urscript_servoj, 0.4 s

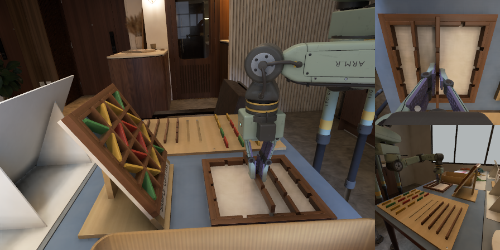R joints -77 101 84 118 78 90 66, 633 121 50, 0 0 -100, 95 -31 0, 7. Torso joints 588. Base. Camera 915 489 354, -28 -88 -38, -94 33 -5
servoj([-1.3377, 1.7599, 1.4725, 2.0553, 1.3551, 1.5693, 1.1593])
rq_move(240)
set_torso([0.588])
set_base([0.000, 0.000, 0.0000])

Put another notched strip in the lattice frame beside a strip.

servoj([-1.3380, 1.7568, 1.4772, 2.0580, 1.3609, 1.5658, 1.1575])
rq_move(254)
set_base([0.000, 0.000, 0.0001])
